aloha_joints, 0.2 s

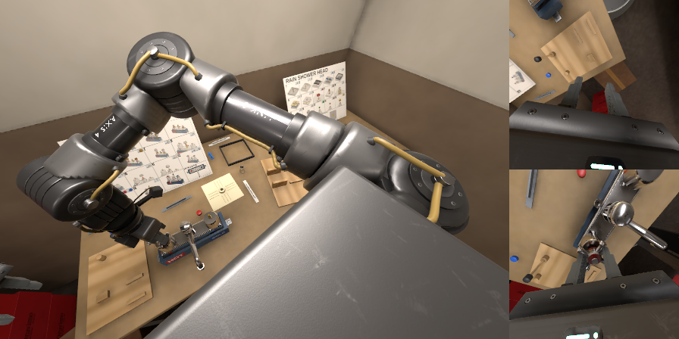R joints 103 -15 -110 95 -67 16 75, 394 71 137, -8 -5 -100, -83 -55 10, 30. L joints 127 44 -126 134 -66 13 -150, 400 299 231, 0 0 -100, -58 82 0, 43. Torso joints 755. Base. Camera 107 -48 643, 47 -40 -79, -65 -76 0
[2.222, 0.760, -2.207, 2.339, -1.145, 0.227, -2.618, 0.39, 1.792, -0.256, -1.920, 1.654, -1.174, 0.272, 1.317, 0.27, 0.755, 0.000, 0.000, 0.000]

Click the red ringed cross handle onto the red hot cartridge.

[2.221, 0.761, -2.207, 2.336, -1.145, 0.227, -2.621, 0.39, 1.765, -0.262, -1.940, 1.639, -1.165, 0.252, 1.308, 0.18, 0.755, 0.000, 0.000, 0.000]
